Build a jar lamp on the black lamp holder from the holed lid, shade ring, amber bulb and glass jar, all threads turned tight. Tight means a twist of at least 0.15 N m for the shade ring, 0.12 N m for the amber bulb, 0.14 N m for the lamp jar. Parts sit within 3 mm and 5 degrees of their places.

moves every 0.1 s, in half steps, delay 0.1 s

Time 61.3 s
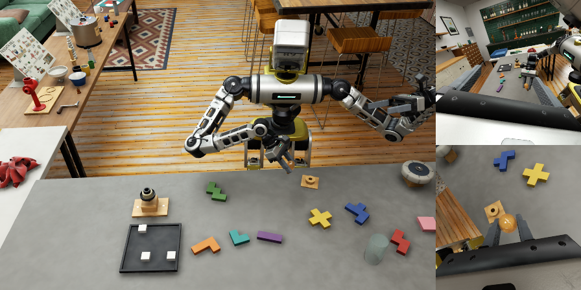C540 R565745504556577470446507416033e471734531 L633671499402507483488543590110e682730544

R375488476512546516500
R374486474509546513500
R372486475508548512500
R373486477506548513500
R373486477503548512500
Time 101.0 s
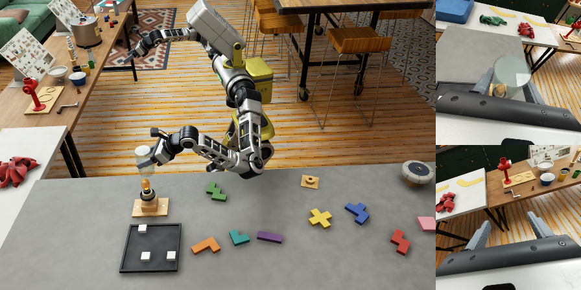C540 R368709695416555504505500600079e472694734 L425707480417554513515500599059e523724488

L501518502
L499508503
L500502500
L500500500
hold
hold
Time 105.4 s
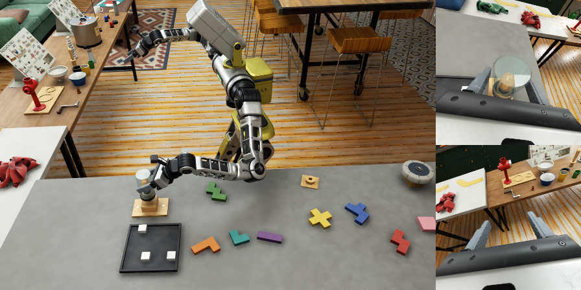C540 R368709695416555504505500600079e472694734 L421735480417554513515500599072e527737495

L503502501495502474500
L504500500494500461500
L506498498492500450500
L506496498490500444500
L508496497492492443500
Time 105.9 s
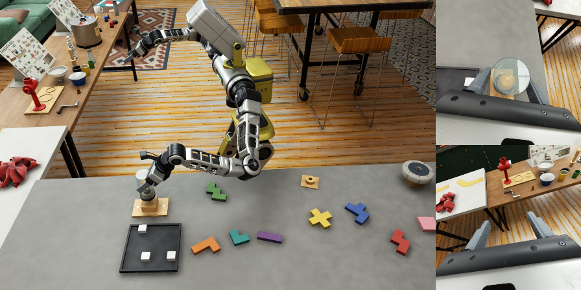C540 R369709695416555504505500600079e472694734 L421735481432573511516500599072e519726489

L508494497495478444500
L506494498497460447500e417458511
L506494501502440451500e430446509
L506496498506424458500e447438506
L506496498510408467500e464440504
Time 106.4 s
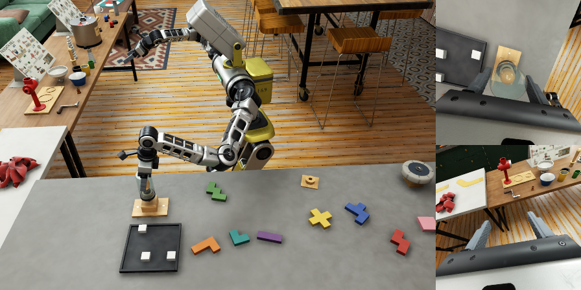C540 R368709695416555504505500600079e472694733 L423734480481598498486499599072e497713490

L504498500509414477481e476452503
L501500502505454490500
L501500502501504497500e502482496
L500500500500554500500e511470491
L500500500500586500500
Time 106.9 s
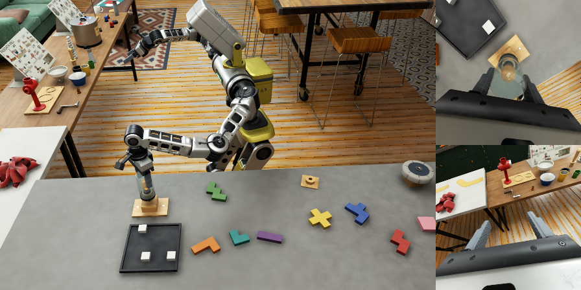C540 R368709695416555504505500600079e472694734 L424733480500600500440500580059e492702490

L500502500500598500500
L500500500500602500500
L500500500500602500500
L500500500500600500500
L500500500500600500500
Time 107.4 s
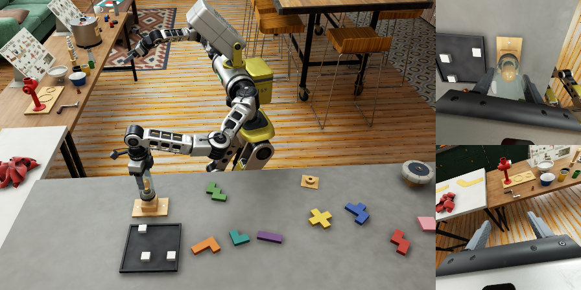C540 R368709695416555504505500600079e472694733 L424734480500600500516500599059e493698489

L500500500500600500500
L501500502500600500500
L501500502500602500500
L501500502499602498500
L501500502499600498500
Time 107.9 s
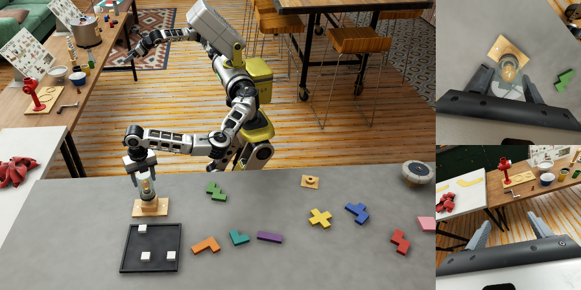C540 R368709695416555504505500600079e472694733 L424734480500600500589500545059e493697489

L501500502500600500500
L501500502500602500500
L501500502500602500500
L501500502500600500500
L503500501500600500500
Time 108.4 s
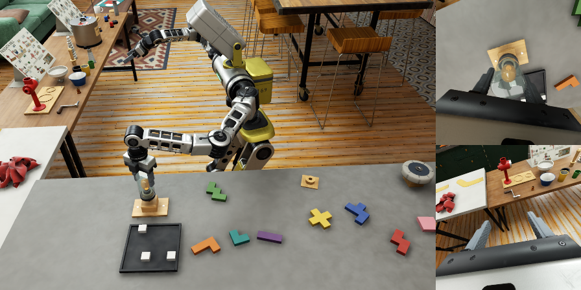C540 R368709695416555504505500600079e472694733 L424734480500600500588500452059e494697489

L503500501500586500500
L503500501499546498500
hold
hold
L503500501500498500513
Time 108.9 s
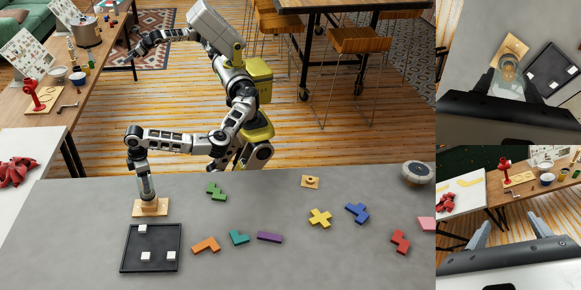C540 R368709695416555504505500600079e472694734 L424734480500600500538500408059e494696489

L503500501500490500500
L503500501500454500500
L503500501500416500500
L503500501500398500500
L503500501500394500500
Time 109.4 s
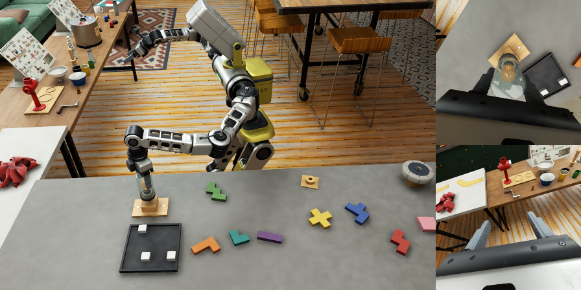C540 R368709695416555504505500600079e472694734 L424734480500600500566500425059e494696489

L500500500500394500500
L500500500500396500500
L500500500500396500500
L500500500500396500500
L500500500500398500500
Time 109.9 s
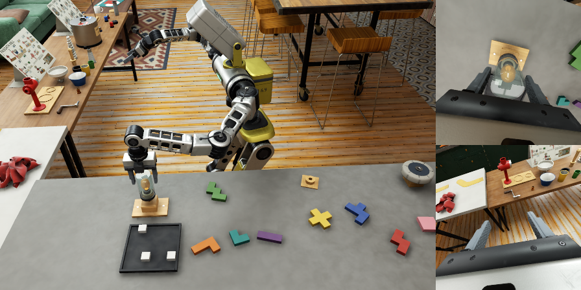C540 R368709695416555504505500600079e472694734 L424734480500600500599500514072e493697489

L500500500500398500500
L500500500501396502500
L500500500501396502500
L500500500500396500500
L498500501500398500500
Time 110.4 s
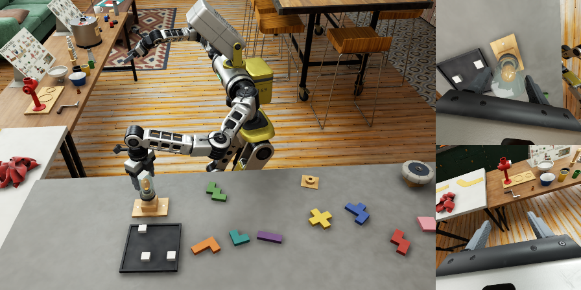C540 R368709695416555504505500600079e472694734 L424734480500600500544500590072e493698489

L498500501500398500500
L500500500500396500500
L500502500500396500500
L500500500500396500500
L500500500500398500500
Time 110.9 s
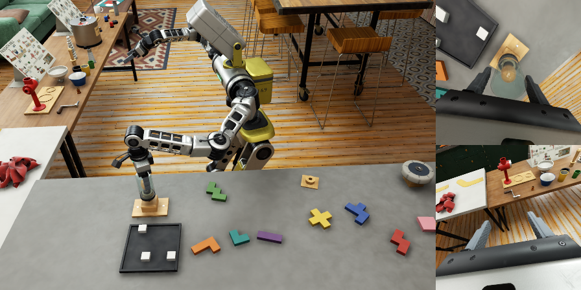C540 R368709695416555504505500600079e472694733 L424734480500600500450500586072e493700489

L500500500500398500500
L500500500500396500500
L500500500500396500500e499492498
L500500500500396500500
L502498499500396500500
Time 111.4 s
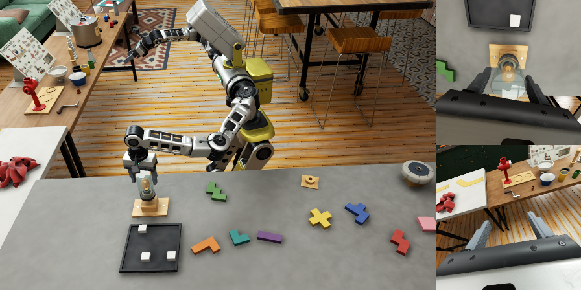C540 R368709695416555504505500600079e472694734 L424734480500600500400500506072e493700489

L500500500500398500500
L500502500500404500481
L500500500502440499500
L500500500500488500500
L501500502500544500500
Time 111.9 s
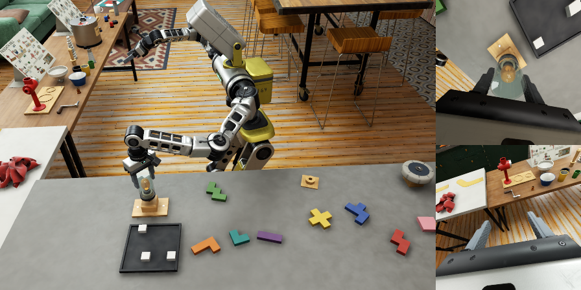C540 R368709695416555504505500600079e472694734 L424734480500600500429500430059e492701490

L500500500500586500500
L501500502500604500500
L501500502500608500500
L501500502500610500500
L501500502500610500500
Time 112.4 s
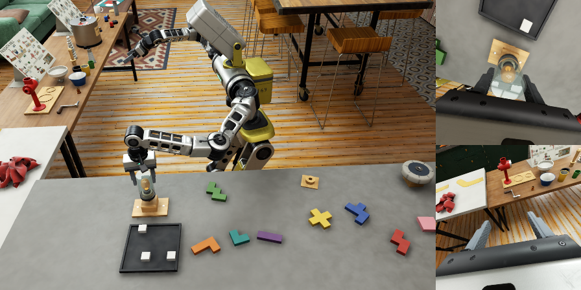C540 R368709695416555504505500600079e472694734 L424734480500600500400500494059e493700489

L501500502500608500500
L501500502500608500500
L503500501499610498500
L503500501499610498500
L503500501500608500500
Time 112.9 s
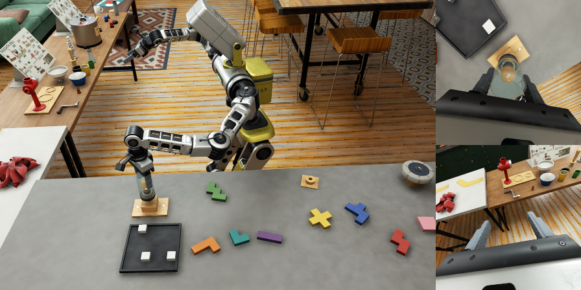C540 R368709695416555504505500600079e472694734 L424734480500600500444500583059e493699489

L503500501500608500500
L503500501499610498500
L503500501499610498500
L503500501500608500500
L502500499500608500500
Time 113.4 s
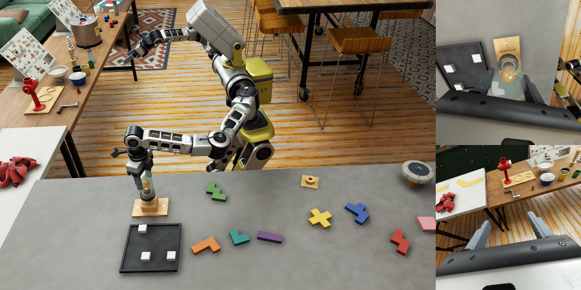C540 R368709695416555504505500600079e472694734 L424734480500600500542500591059e493698489

L502500499500608500500
L502500499500608500500
L502500499500608500500
L502500499500608500500
L502500499500608500500
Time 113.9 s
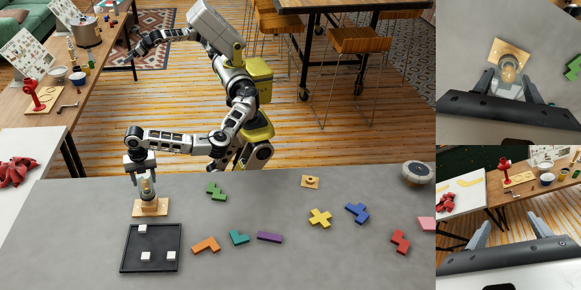C540 R368709695416555504505500600079e472694734 L424735480500600500598500522059e494697489

L502500499500608500500
L502500499500608500500
L500500500500606500500
L500500500500592500500
L500500500500572500500
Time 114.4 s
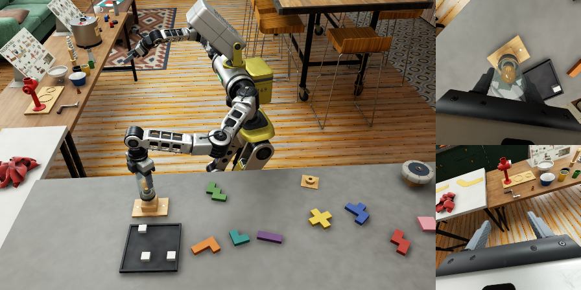C540 R368709695416555504505500600079e472694734 L424735480500600500563500422059e494696489

L502500499500540500500
L503500501500516500500
hold
hold
L500500500500502500513
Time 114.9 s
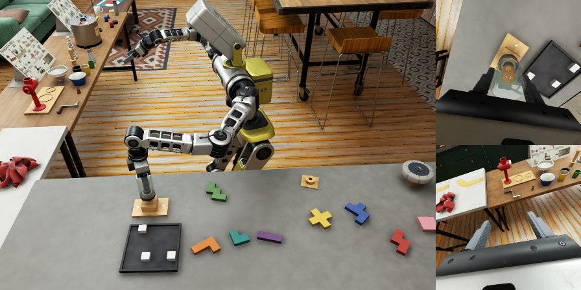C540 R368709695416555504505500600079e472694734 L424735480500600500534500406058e494696488

hold
hold
hold
hold
hold
L500488500500500500504
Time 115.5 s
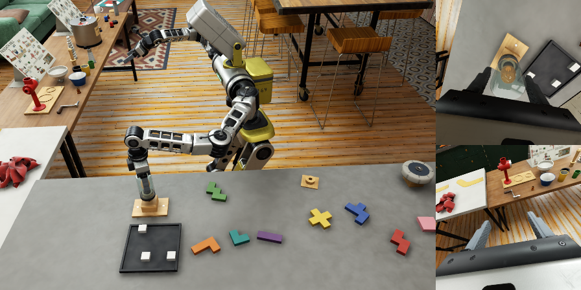C540 R368709695416555504505500600079e472694734 L424735480500600500533500406071e494696488

L500476500500500500507
L500464500
L501458502500498500504
L502450503499482506500
L503446505498464511500
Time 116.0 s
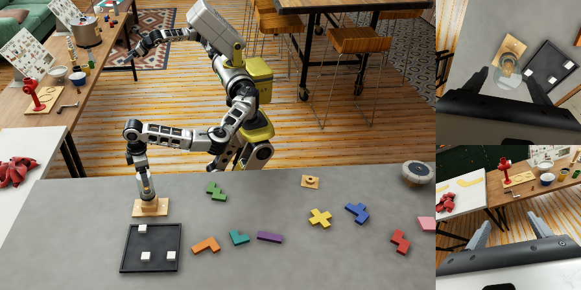C540 R368709695416555504505500600079e472694734 L424726480499600500535500406082e493693489

L507462507500442519500
L511482510503426524500
L512492511507418526500
L510492512510418527500
L510492512515420526500
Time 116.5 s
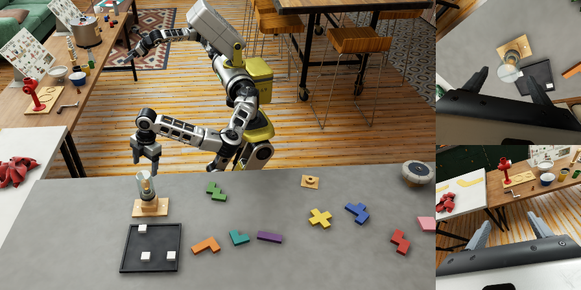C540 R368709695416555504505500600079e472694734 L427719483480598496582514445082e502693485

L509490511518420529500e552502485
L509490511524420530500e555498489
L510488512527422530500
L512490511529426531500
L512490511532426532500
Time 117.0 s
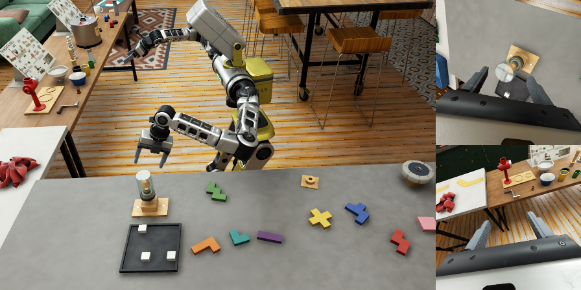C540 R368709695416555504505500600079e472694734 L429716486458591492589542519082e517694482

L512488511537428531500
L510488512539430532500
L509488511542432532500
L512488511546434535497
L512488511549436535500
